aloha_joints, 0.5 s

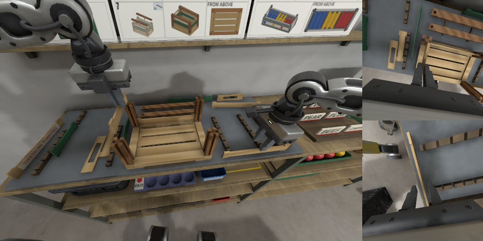R joints 97 61 -101 118 -89 84 -45, 384 -245 81, 0 1 -100, 98 20 1, 29. L joints 115 55 -97 118 -80 93 74, 400 214 208, 16 3 -99, 21 -98 0, 5. Torso joints 409. Base. Camera 121 6 426, 71 6 -70, 8 -100 0
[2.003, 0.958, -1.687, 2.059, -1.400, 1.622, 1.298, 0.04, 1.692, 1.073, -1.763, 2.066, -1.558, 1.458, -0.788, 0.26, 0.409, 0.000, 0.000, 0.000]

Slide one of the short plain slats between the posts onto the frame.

[1.995, 0.959, -1.690, 2.059, -1.406, 1.617, 1.298, 0.00, 1.674, 1.089, -1.777, 2.070, -1.586, 1.446, -0.802, 0.26, 0.409, 0.000, 0.000, 0.000]
